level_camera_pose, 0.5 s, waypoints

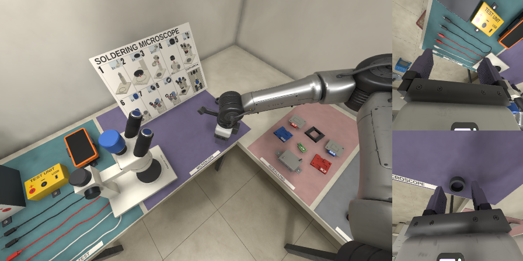R 105 533 305, 0 100 0, 36 0 93, 53. L -542 321 13, 0 100 0, 52 0 85, 94. Base. Camera 575, 0 85 53, 100 0 0
R526633326500600500536500593053 L364580253500600500552500585094 B500500500

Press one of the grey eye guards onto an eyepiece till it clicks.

R526640326500600500536500593013
